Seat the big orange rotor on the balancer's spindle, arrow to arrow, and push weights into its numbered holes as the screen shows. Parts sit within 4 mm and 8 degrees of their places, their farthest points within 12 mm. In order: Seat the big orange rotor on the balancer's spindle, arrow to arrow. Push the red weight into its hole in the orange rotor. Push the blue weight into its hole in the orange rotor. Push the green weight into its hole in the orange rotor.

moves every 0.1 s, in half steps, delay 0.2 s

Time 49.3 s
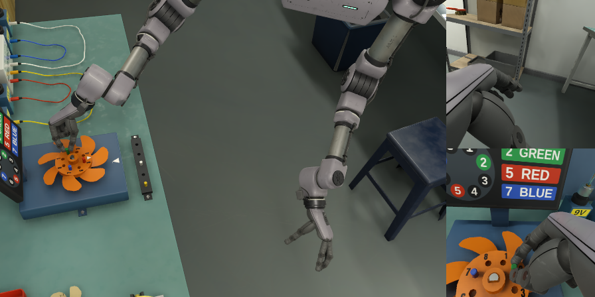C551 R408762461508589455402514511000t515538624i521556626m505545565r488542557l472539552e475707549 L583801403453571447428504570096t515512623i526395624m505394625r484394622l460398603e621726507

R502508502
R502510502t502509497i499491496m500500499l500501499
Rt502511496i499489495r500500499
Rt502512496i499488495
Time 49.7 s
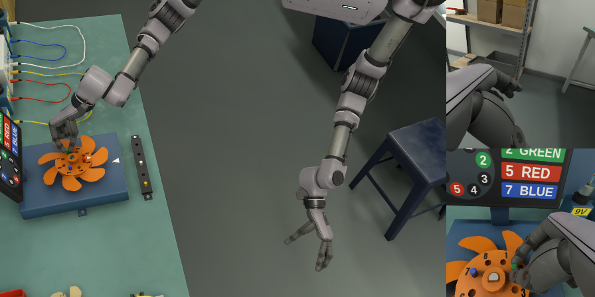C551 R408763461508589455402514511000t515538624i521556626m505545564r488543557l472539552e475707548 L583801403453571447428504570096t515512623i526395624m505394625r484394622l460398603e621726507

Rt503514495i499487494m500500499
Rt503516495i499485494
Rt504518493i499483492
R504508502t504519493i499482492
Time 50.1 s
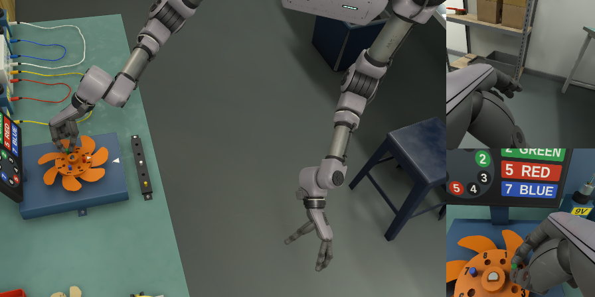C551 R408763461508589455402514511000t515538624i521555625m505545563r488543556l472540551e475708548 L583801403453571447428504570096t515512623i526395624m505394625r484394622l460398603e621726507

R504510502
R504512502
R504514502
hold
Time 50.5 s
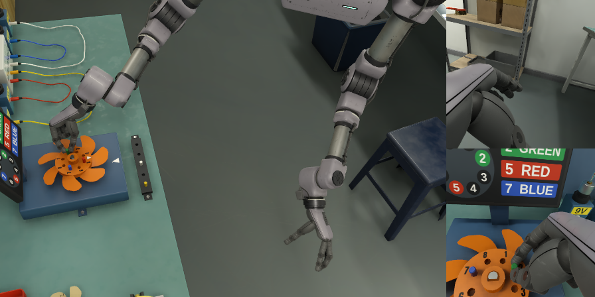C551 R408763461507589455401514511000t514539624i521555625m505545563r488543556l472540551e476708548 L583801403453571447428504570096t515512623i526395624m505394625r484394622l460398603e621726507

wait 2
R502508502t502509497i499491496
R502504500t500499500i500499500
R500500500i500501500
R500498500
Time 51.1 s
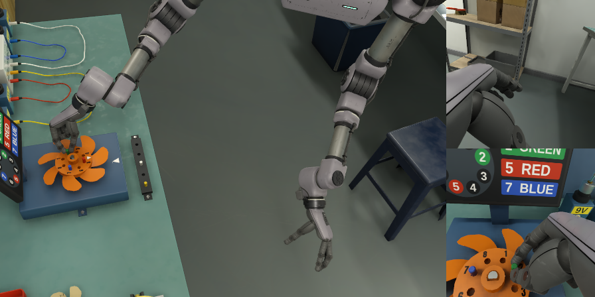C551 R408764461508589455401514510000t514538624i521555625m505545563r488543556l472540551e476708548 L583801403453571447428504570096t515512623i526395624m505394625r484394622l460398603e621726507

Rt501500500i500501500
Rt500499500
Rt500498500i500502500
R500496498t500498500
R500488498
R498482500500500502500t501502500i500499500m500498512r500497510l501497509
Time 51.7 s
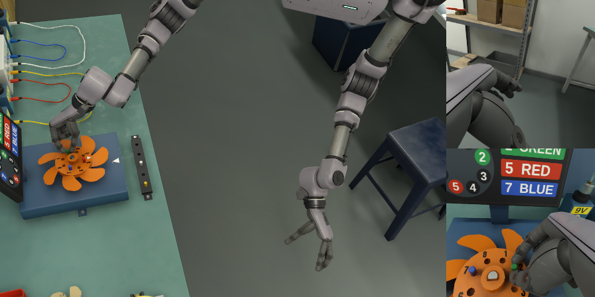C551 R408763461508589455402514511001t514535624i521558625m505545563r488543556l472540551e476708548 L583801403453571447428504570096t515512623i526395624m505394625r484394622l460398603e621726507

R498482502t501505500i499496500
R500486502500500502500m500500509
R500492500t501504500i500495500
Rt500504500i499495500
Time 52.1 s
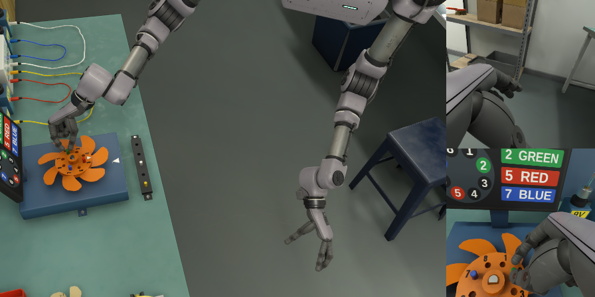C551 R408760461507589455401513511000t515538624i521557626m505543573r489540565l473537559e474707549 L583801403453571447428504570096t515512623i526395624m505394625r484394622l460398603e621726507

R500504500t500504500i499495500
R500508500t500504499i499495498m500500499l500500499
R502512500t501509497i499490496m500500497r500501498l500500498
R502512500t501508498i499492497r500500497l500500497
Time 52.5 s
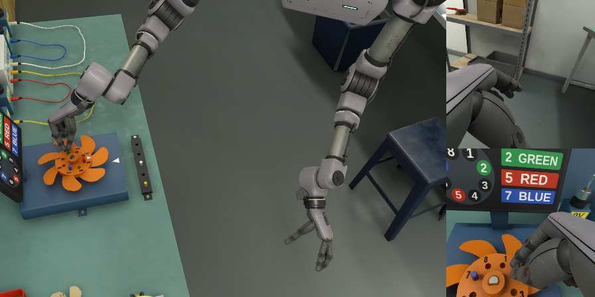C551 R408760461506589455401513511000t515541625i521552626m505544574r489540566l473537560e474706550 L583801403453571447428504570096t515512623i526395624m505394625r484394622l460398603e621726507

R504514502t501506498i499494498m500500497r500500497
R504518504t501510497i499490496m500500497r500500497l500500497
R505524506t502512496i499488495m500500497r500500497
R507530507t501511496m500500497r500500497l500500498
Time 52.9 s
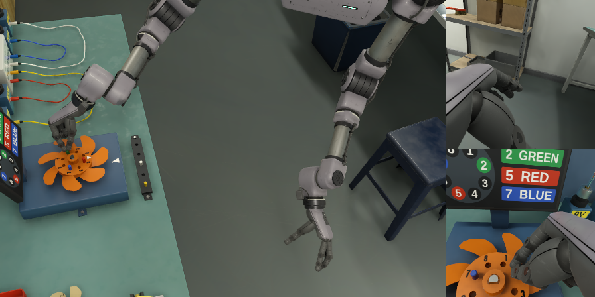C551 R408761461506589455401512510000t515542624i521551626m505544571r489540563l473537557e475707549 L583801403453571447428504570096t515512623i526395624m505394625r484394622l460398603e621726507

R507530507t502507498i500493498m500500497r500501497l500501498
R509532509
Rl500501499
Rr500501501l500501500
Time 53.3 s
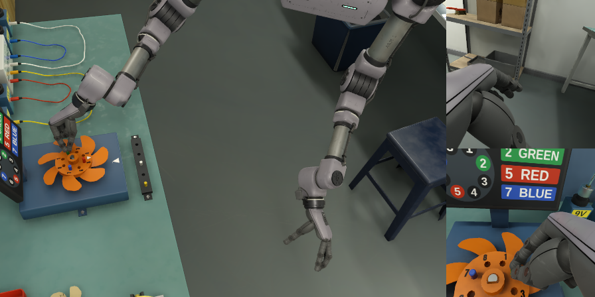C551 R408762461506589454401511510000t514541625i521549625m505544567r488541559l473538554e476708549 L582801403453571447428504570096t515512623i526395624m505394625r484394622l460398603e621726507

hold
hold
R508518505
R506506503
R502496498
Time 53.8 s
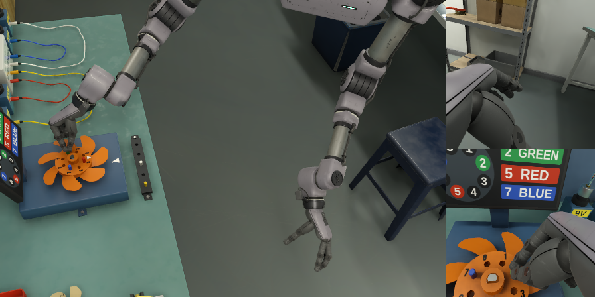C551 R408762461506589454401512510000t514541625i520548625m505544566r488542560l473539554e476708550 L582801402453571447428504570096t515512623i526395624m505394625r484394622l460398603e621726507

R500482498t502510497i499493497m500500501
R506462503
R511442513
R522426526t502504499i500497499m500500502r500499502l500500502
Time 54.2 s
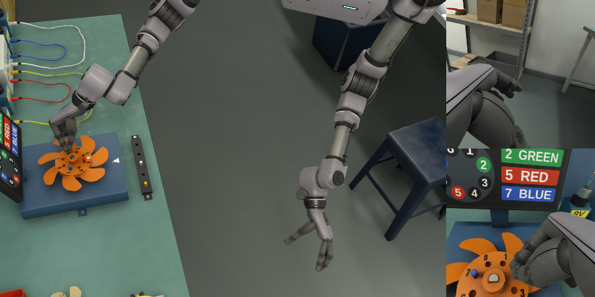C551 R408760461506589455401513511000t514542624i521550625m505544567r488542560l473539554e475707550 L583801403453571447428504570096t515512623i526395624m505394625r484394622l460398603e621726508

R527414530t502502499i500499499m500500505r500499504l500499504
R528426526t501495500i500505500m500500506r500499505l500499505
R522444520t501492500i501510501m500500505r500499505l500499504
R513472509t501489500i501511500
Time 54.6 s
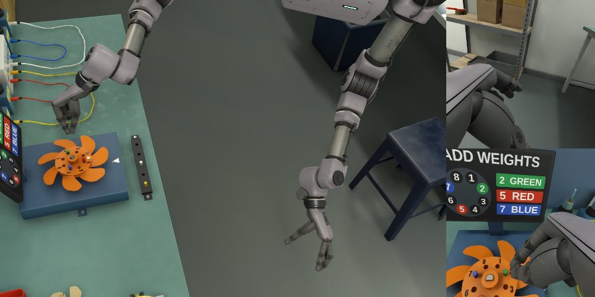C551 R413744466506589455401512511000t514541624i521551626m505544571r489541562l473538556e466695561 L583801403453571447428504570096t515512623i526395624m505394625r484394622l460398603e621726507

R506490503t500488500i501511500r500500501
Ri501507500
Rt500495500
Ri500502500
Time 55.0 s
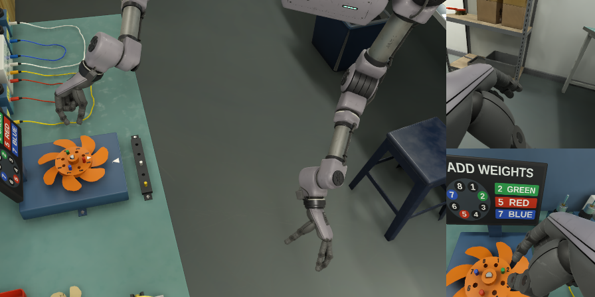C551 R415739468506589455401512511010t515529624i522564626m505544574r489540566l473538559e458680566 L583801403453571447428504570096t515512623i526395624m505394625r484394622l460398603e621726507

hold
hold
hold
hold
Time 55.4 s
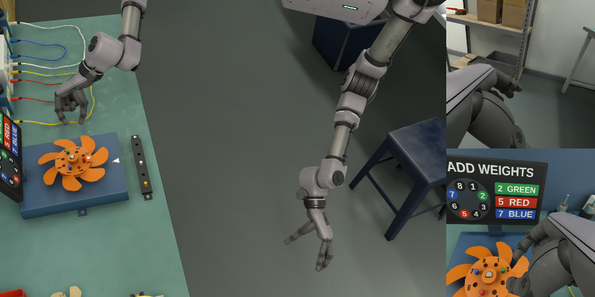C551 R415739468506589455401513511014t515526624i522567626m505544574r489540566l473538559e458680566 L583801403453571447428504570096t515512623i526395624m505394625r484394622l460398603e621726507

hold
hold
hold
hold
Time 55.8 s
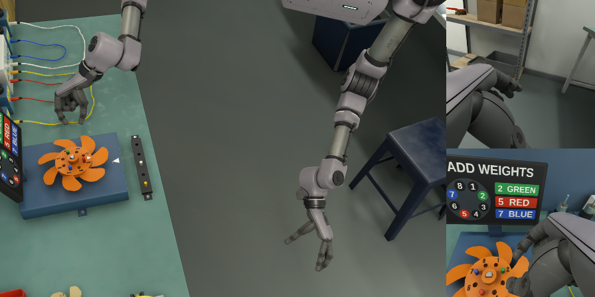C551 R415739468506589455401512511014t515526624i522567626m505544574r489540566l473538559e458680566 L583801403453571447428504570096t515512623i526395624m505394625r484394622l460398603e621726507

done
